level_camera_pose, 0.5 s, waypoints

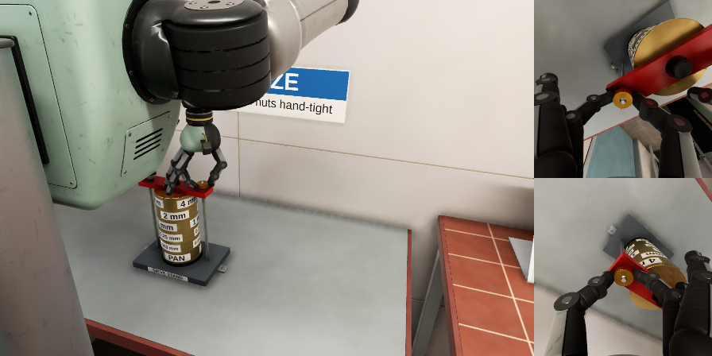R -150 392 792, -2 100 0, -92 -2 -38, 23, tips 0 -20 145, 23 83 143, 0 20 147, -23 81 144. L -298 393 844, 0 100 1, 56 1 -83, 22, tips 0 21 145, 23 -87 141, 0 -19 147, -23 -86 142. Base. Camera 650, 1 43 90, 100 -1 0
R463598448498600500408498462023t500500500i500500500m500500500r500500500 L426598461500600501556501417022t500500500i500500500m500500500r500500500 B500500500

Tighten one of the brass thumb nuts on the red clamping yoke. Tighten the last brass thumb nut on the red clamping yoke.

R462598448498600500491500400028t500497500i500499500m500502500r500499500 L426598461499600501599500511028t500503500i500497498m500498499r500499499
